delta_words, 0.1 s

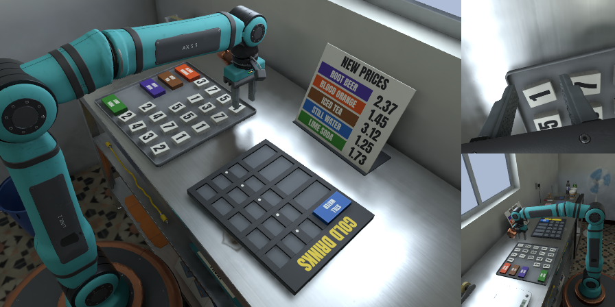R 37 662 886, 0 100 -1, -77 0 -63, 50. Camera 730, 0 70 71, 100 0 0

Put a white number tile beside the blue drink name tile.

R left 18 down 9 away 30 ccw 7
